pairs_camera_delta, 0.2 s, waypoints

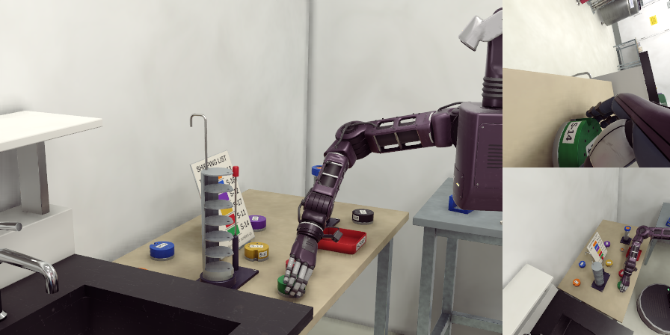R 103 280 1579, -45 87 21, 4 25 -97, 81, tips 12 -11 103, 18 89 104, 3 90 106, -11 90 103, -23 88 86. Base. Camera 678, 0 -97 -24

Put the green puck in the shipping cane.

position x=+0 y=+0 z=-1 rotation rx=+1.9 ry=+10.6 rz=+22.5 thumb thumb_x=+0 thumb_y=+0 thumb_z=+0 index index_x=+0 index_y=-1 index_z=+1 middle middle_x=+0 middle_y=+1 middle_z=+0 ring ring_x=+0 ring_y=+0 ring_z=+0 little little_x=+0 little_y=+1 little_z=-1 | base forward=+0 left=+0 turn_left=+0.0
